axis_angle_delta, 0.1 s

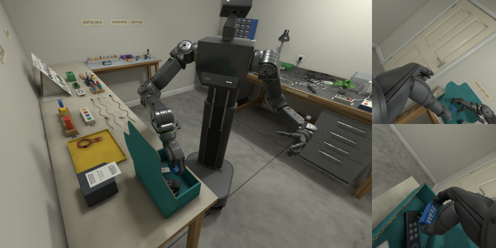R 594 -37 110, 18 -4 -98, 49 87 5, 46, tips 12 6 104, 20 64 105, 5 65 105, -8 35 47, -18 35 42. L 345 345 193, 42 -90 11, -91 -42 4, 81, tips 13 10 103, 18 -89 104, 3 -89 105, -11 -90 102, -24 -88 86. Base. Camera 1003 146 627, -78 -28 -57, -37 93 4

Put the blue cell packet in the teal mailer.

right position: 0.2 -0.3 -2.9; gripper: 3.1; thumb: 0.1 1.2 -0.1; index: -0.1 -0.7 -0.1; middle: 0.0 -0.5 -0.1; ring: 0.0 0.0 0.0; little: 0.0 0.0 0.0
left position: 0.0 0.0 0.0; rotation: 0.64 -0.69 0.35 0.1
base: 0.0 0.0 0.0
